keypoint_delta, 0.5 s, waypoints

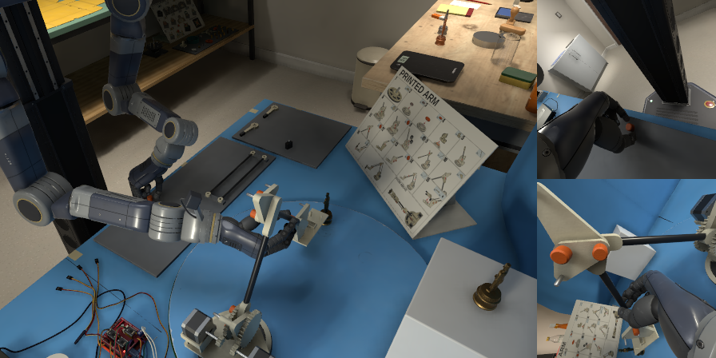R 35 609 591, 83 -2 56, 53 35 -77, 5, tips 15 35 124, 21 56 125, 4 55 126, -12 50 122, -28 52 109. L -338 793 865, -1 100 0, 98 0 21, 12, tips 14 -28 124, 15 -66 125, 6 -44 74, -10 -40 66, -21 -39 59. Base. Camera 816, 0 65 76, 100 1 0

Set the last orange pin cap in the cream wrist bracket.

R500500500503501496497498504t502516494i499491496m500495498r500500500l500500500 L500502500489500497513500502t501490499i501511500m500500500r500500500l500500500
